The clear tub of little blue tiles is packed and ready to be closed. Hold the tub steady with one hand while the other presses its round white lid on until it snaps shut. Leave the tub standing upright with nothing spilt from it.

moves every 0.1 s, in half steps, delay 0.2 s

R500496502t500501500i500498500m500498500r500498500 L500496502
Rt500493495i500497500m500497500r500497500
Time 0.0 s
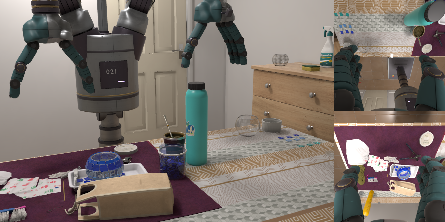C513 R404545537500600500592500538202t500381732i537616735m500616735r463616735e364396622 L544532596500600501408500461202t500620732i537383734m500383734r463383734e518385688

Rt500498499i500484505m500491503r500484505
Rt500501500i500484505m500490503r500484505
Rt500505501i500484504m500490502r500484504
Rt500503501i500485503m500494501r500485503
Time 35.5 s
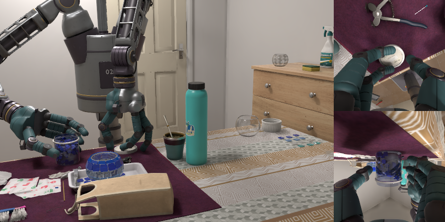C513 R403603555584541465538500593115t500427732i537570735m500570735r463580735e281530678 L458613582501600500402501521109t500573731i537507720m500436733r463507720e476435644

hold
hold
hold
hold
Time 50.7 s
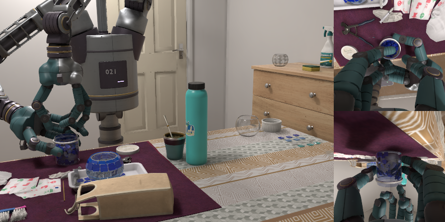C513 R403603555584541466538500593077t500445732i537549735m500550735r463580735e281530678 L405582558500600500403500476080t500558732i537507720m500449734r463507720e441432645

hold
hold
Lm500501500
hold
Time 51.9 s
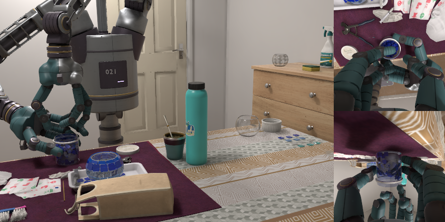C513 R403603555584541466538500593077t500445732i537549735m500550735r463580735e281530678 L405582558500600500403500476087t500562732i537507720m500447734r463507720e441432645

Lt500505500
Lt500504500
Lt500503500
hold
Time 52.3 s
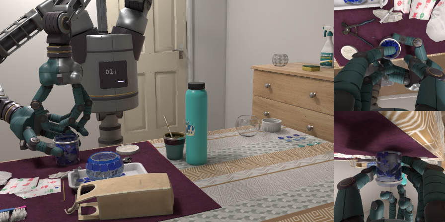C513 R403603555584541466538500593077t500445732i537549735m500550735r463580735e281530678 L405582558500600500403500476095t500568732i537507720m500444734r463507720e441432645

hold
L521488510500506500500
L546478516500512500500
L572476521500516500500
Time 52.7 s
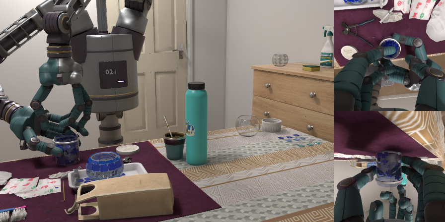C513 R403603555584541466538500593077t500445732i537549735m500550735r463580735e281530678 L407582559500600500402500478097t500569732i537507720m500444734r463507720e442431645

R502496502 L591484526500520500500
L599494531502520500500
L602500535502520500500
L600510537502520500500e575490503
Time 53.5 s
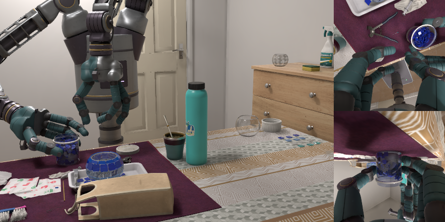C513 R403603555584541466538500593077t500445732i537549735m500550735r463580735e281530678 L444584571499600499400499507097t500569732i537507720m500444734r463507720e470418648

L562562538500514498500
L547560532500512500500
L531554525500508500500
L520544516500506498500
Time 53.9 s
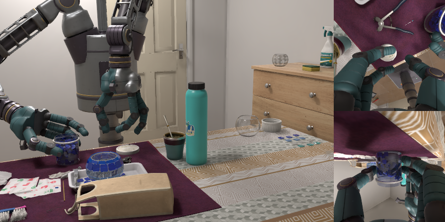C513 R403603555584541466538500593077t500445732i537549735m500550735r463580735e281530678 L457597579499600500402500518097t500569732i537507720m500444734r463507720e479423647

L509536509500504498500
L502520504
hold
L502494502
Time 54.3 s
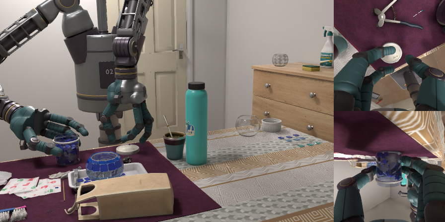C513 R403603555584541466538500593077t500445732i537549735m500550735r463580735e281530678 L460605581500600500402500521097t500569732i537507720m500444734r463507720e479429646

hold
hold
R502496502
L500498502
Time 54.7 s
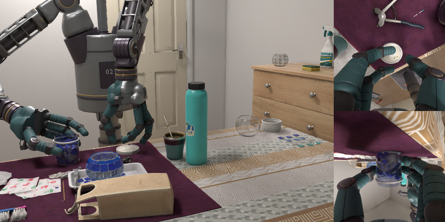C513 R403603555584541466538500593077t500445732i537549735m500550735r463580735e281530678 L460605581500600500402500521097t500569732i537507720m500444734r463507720e479429646

L500508502
L500522502
L500528504
R500496502 L502522502
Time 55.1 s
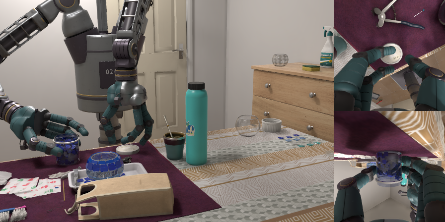C513 R403603555584542466538500593077t500445732i537549735m500550735r463580735e281530678 L460608581500600500402500521097t500569732i537507720m500444734r463507720e479431645

L502512502
L500508504
L500504504
L500500502
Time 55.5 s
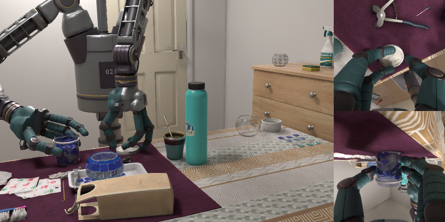C513 R403603555584542466538500593077t500445732i537549735m500550735r463580735e281530678 L460612581500600500402500521097t500569732i537507720m500444734r463507720e478434644

hold
hold
Lt500498500
Lt500495500
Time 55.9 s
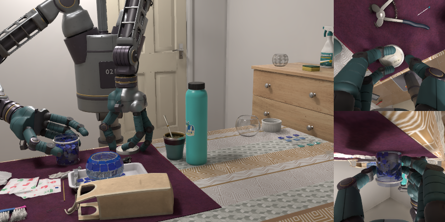C513 R403603555584541466538500593077t500445732i537549735m500550735r463580735e281530678 L460612581500600500402500521097t500569732i537507720m500444734r463507720e478434644

hold
Lt500495500
Lt500496500
Lt500496500
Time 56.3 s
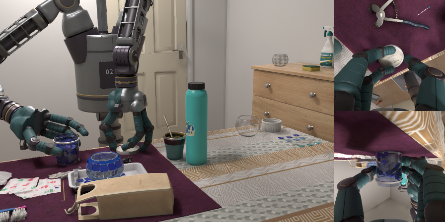C513 R403603555584541466538500593077t500445732i537549735m500550735r463580735e281530678 L460612581501600500402501521093t500565732i537507720m500444734r463507720e478434644

Lt500496500
Lt500496500
Lt500496500
Lt500496500
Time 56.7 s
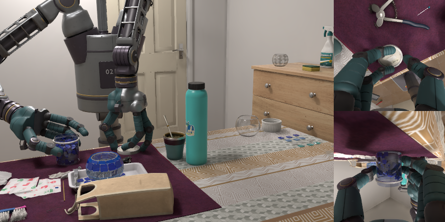C513 R403603555584541466538500593077t500445732i537549735m500550735r463580735e281530678 L460612581500600500402500521090t500562732i537507720m500444734r463507720e478434644

Lt500496500
Lt500495499
hold
hold
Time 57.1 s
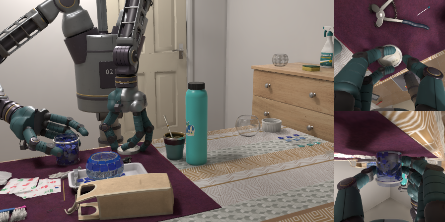C513 R403603555584541466538500593077t500445732i537549735m500550735r463580735e281530678 L460612581500600500402500521088t500560732i537507720m500443734r463507720e478434644

Lt500497500m500501501
hold
hold
hold
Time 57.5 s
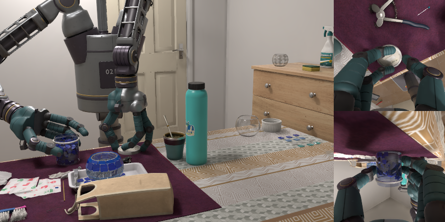C513 R403603555584541466538500593077t500445732i537549735m500550735r463580735e281530678 L460612581501600500402501521088t500558731i537507720m500442735r463507720e478434644

hold
L502496502
L502490502
L500486502
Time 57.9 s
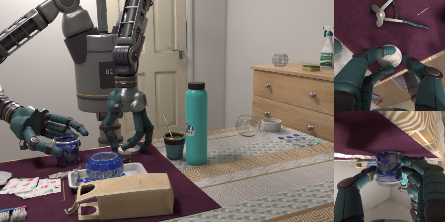C513 R403603555584541466538500593077t500445732i537549735m500550735r463580735e281530678 L460612581501600500402501521088t500558732i537507720m500442735r463507720e478434644

L500480504
L500476504
L500474502
L500480500
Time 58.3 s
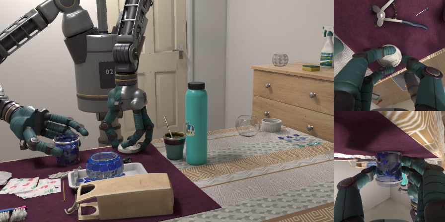C513 R403603555584541466538500593077t500445732i537549735m500550735r463580735e281530678 L460609581500600500402500521088t500558732i537507720m500441735r463507720e478431645

hold
hold
hold
hold
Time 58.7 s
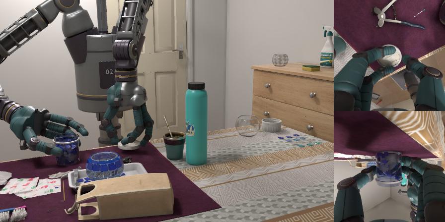C513 R403603555584541466538500593077t500445732i537549735m500550735r463580735e281530678 L460607581500600500402500521088t500558732i537507720m500441735r463507720e478430645

hold
hold
hold
hold
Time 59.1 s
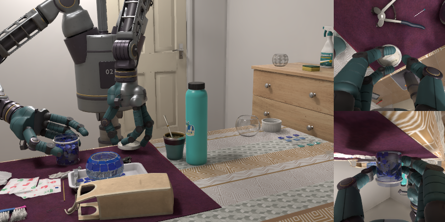C513 R403603555584541466538500593077t500445732i537549735m500550735r463580735e281530678 L460607581500600500402500521088t500558732i537507720m500441735r463507720e478430645

L500496502
hold
hold
hold
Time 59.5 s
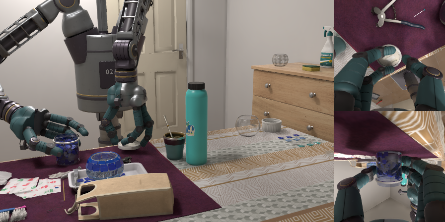C513 R403603555584541466538500593077t500445732i537549735m500550735r463580735e281530678 L460607581500600500402500521088t500558732i537507720m500441735r463507720e478430645

hold
hold
hold
hold
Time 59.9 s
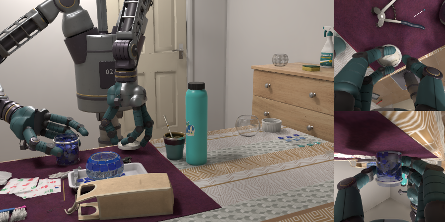C513 R403603555584541466538500593077t500445732i537549735m500550735r463580735e281530678 L460607581500600500402500521088t500558732i537507720m500441735r463507720e478430645

hold
hold
hold
hold
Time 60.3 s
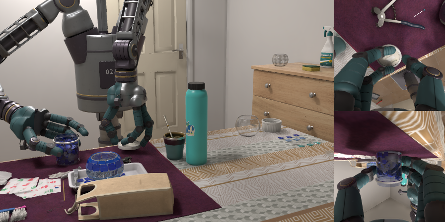C513 R403603555584541466538500593077t500445732i537549735m500550735r463580735e281530678 L460607581500600500402500521088t500558732i537507720m500441735r463507720e478430645

hold
hold
hold
hold
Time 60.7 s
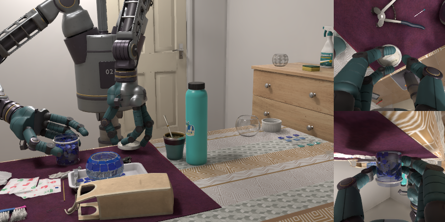C513 R403603555584541466538500593077t500445732i537549735m500550735r463580735e281530678 L460607581500600500402500521088t500558732i537507720m500441735r463507720e478430645

hold
hold
hold
hold
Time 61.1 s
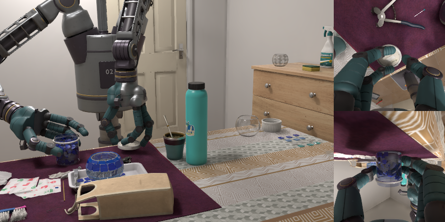C513 R403603555584541466538500593077t500445732i537549735m500550735r463580735e281530678 L460607581500600500402500521088t500558732i537507720m500441735r463507720e478430645

hold
hold
L498476500
L493454495500496500500e505480508
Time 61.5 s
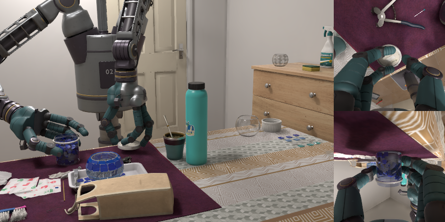C513 R403603555584541466538500593077t500445732i537549735m500550735r463580735e281530678 L460607581500600500402500521088t500558732i537507720m500441735r463507720e478430645

L480434484500492500500
L469428475500488500500
L450426463500486500500
L438432456502484500500
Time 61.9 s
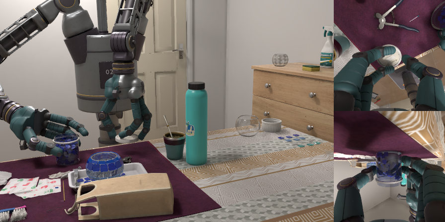C513 R403603555584541466538500593077t500445732i537549735m500550735r463580735e281530678 L456596577500600499401500516088t500558732i537507720m500441735r463507720e477423647

L425442453502482500500
L419454455500480500500
L412462460500480500500
L408472464500482500500e439530490
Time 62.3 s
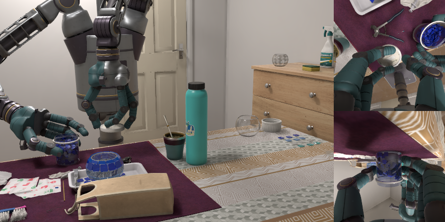C513 R403603555584541466538500593077t500445732i537549735m500550735r463580735e281530678 L441584567500600500400500502088t500558732i537507720m500441735r463507720e466421647

L403482471498482500500
L405490477498482500500
L412498484496484502500
L427502489496488502500
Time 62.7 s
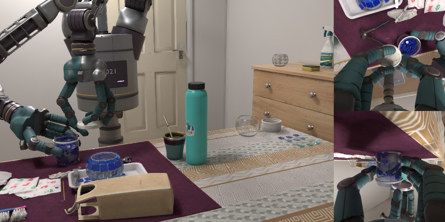C513 R403603555584542466538500593077t500445732i537549735m500550735r463580735e281529678 L421580560501600501401501488088t500558732i537507720m500441735r463507720e452427645

R502496502 L441506493498490502500
L455508496498490500500
L466514499498492502500
L478514502496494502500
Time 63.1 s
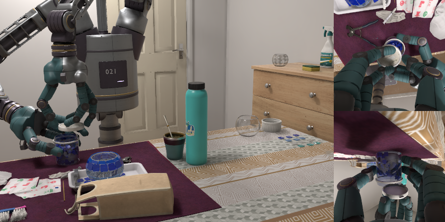C513 R403603555584542466538500593077t500445732i537549735m500550735r463580735e281529678 L408581558501600501402501479088t500558732i537507720m500441735r463507720e442433645

L490506503
L498498502
hold
L502496502
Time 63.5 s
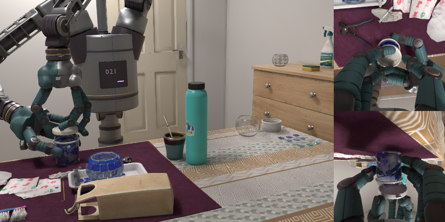C513 R403603555584542466538500593077t500445732i537549735m500550735r463580735e281529678 L404584558500600500403500477088t500558732i537507720m500441735r463507720e440434645

R500496502
hold
hold
hold
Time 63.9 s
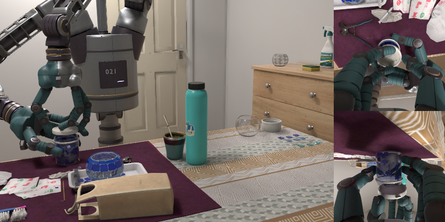C513 R403603555584541466538500593077t500445732i537549735m500550735r463580735e281529678 L405584558500600500403500477088t500558732i537507720m500441735r463507720e440434645

hold
hold
hold
hold
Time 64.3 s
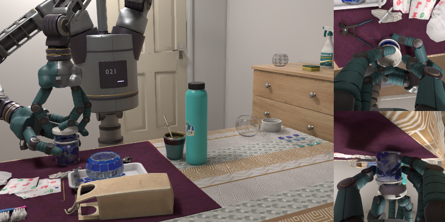C513 R403603555584541466538500593077t500445732i537549735m500550735r463580735e281529678 L405584558500600500403500477088t500558732i537507720m500441735r463507720e440434645

hold
hold
hold
hold
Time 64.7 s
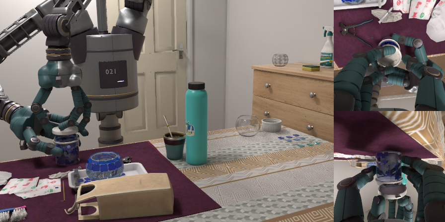C513 R403603555584541466538500593077t500445732i537549735m500550735r463580735e281529678 L405584558500600500403500477088t500558732i537507720m500441735r463507720e440434645

hold
hold
hold
hold
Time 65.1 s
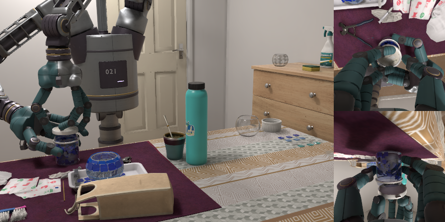C513 R403603555584541466538500593077t500445732i537549735m500550735r463580735e281529678 L405584558500600500403500477088t500558732i537507720m500441735r463507720e440434645

hold
hold
hold
hold
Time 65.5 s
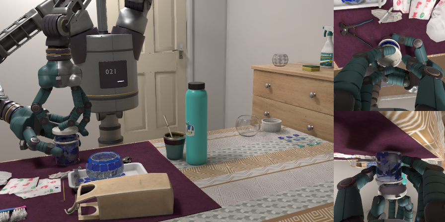C513 R403603555584541466538500593077t500445732i537549735m500550735r463580735e281529678 L405584558500600500403500477088t500558732i537507720m500441735r463507720e440434645

hold
hold
hold
hold
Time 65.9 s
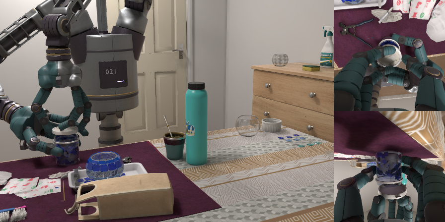C513 R403603555584541466538500593077t500445732i537549735m500550735r463580735e281529678 L405584558500600500403500477088t500558732i537507720m500441735r463507720e440434645

hold
hold
hold
hold
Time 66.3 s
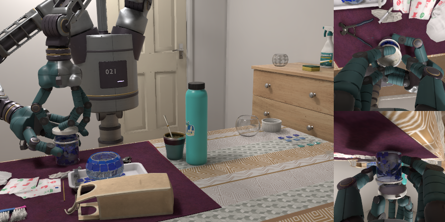C513 R403603555584541466538500593077t500445732i537549735m500550735r463580735e281529678 L405584558500600500403500477088t500558732i537507720m500441735r463507720e440434645

hold
hold
hold
hold
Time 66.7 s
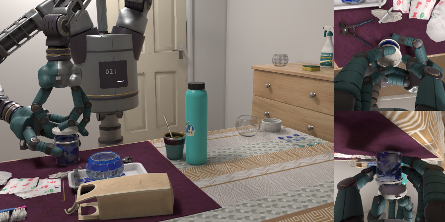C513 R403603555584541466538500593077t500445732i537549735m500550735r463580735e281529678 L405584558500600500403500477088t500558732i537507720m500441735r463507720e440434645

hold
hold
hold
L504498498
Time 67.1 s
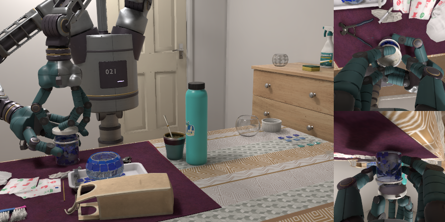C513 R403603555584541466538500593077t500445732i537549735m500550735r463580735e281529678 L405584558500600500403500477088t500558732i537507720m500441735r463507720e440434645

L505502491
L509506489
L507508489
L505506493
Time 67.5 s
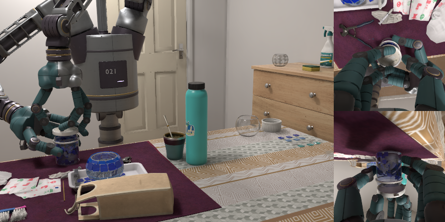C513 R403603555584541466538500593077t500445732i537549735m500550735r463580735e281529678 L405585556500600500403500477088t500558732i537507720m500441735r463507720e440437644

L502504500
hold
hold
hold
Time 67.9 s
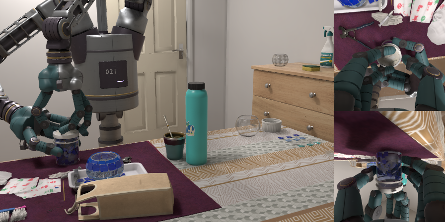C513 R403603555584541466538500593077t500445732i537549735m500550735r463580735e281529678 L406587555500600500403500477088t500558732i537507720m500441735r463507720e440439644

L502498502
L502500502
L502502504
L502502504
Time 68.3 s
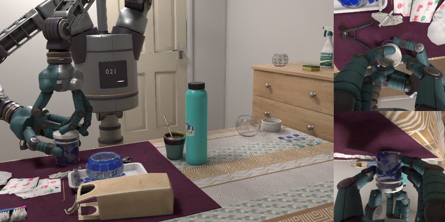C513 R403603555584541466538500593077t500445732i537549735m500550735r463580735e281529678 L406587555500600500403500477088t500558732i537507720m500441735r463507720e440439644

hold
L500498502
L498498502
L496500502
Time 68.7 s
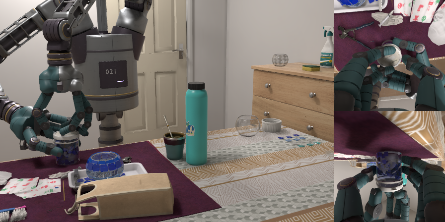C513 R403603555584541466538500593077t500445732i537549735m500550735r463580735e281529678 L406588555500600500403500477088t500558732i537507720m500441735r463507720e440440644

L496500502
L496500502
L498500502
L498502504t500498501m500502500
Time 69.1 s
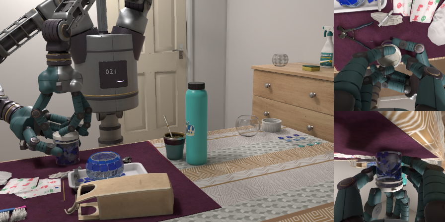C513 R403603555584541466538500593077t500445732i537549735m500550735r463580735e281529678 L405588554500600500403500477088t500557732i537507720m500440735r463507720e439441643

L500504504r500500501
R502496502 L500506504500498500500m500502500
L502510504t500497500
L502512504t500496499r500499501
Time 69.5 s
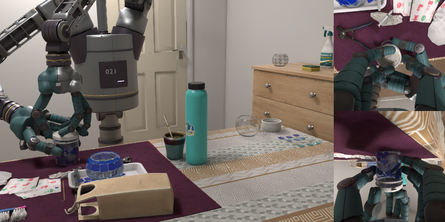C513 R403603555584541466538500593077t500445732i537549735m500550735r463580735e281530678 L405589555500600500403500477088t500557732i537507720m500440735r463507719e439442643

L502512504m500501500
hold
hold
hold
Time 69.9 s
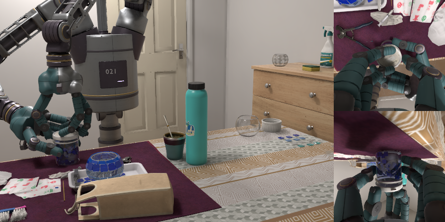C513 R403603555584541466538500593077t500445732i537549735m500550735r463580735e281530678 L405589554499600500403499477088t500557732i537507719m500440735r463508718e440442643

hold
hold
hold
hold
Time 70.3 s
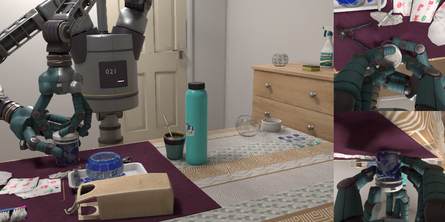C513 R403603555584541466538500593077t500445732i537549735m500550735r463580735e281530678 L405589554499600500403499476088t500557732i537507719m500440735r463508718e440442643

hold
hold
hold
hold
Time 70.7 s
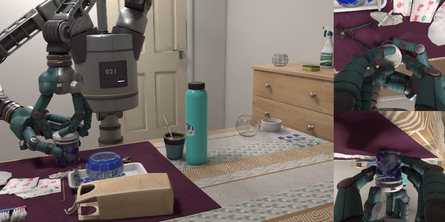C513 R403603555584541466538500593077t500445732i537549735m500550735r463580735e281530678 L405589554499600500403499476088t500557732i537507719m500440735r463508718e440442643

hold
hold
hold
hold
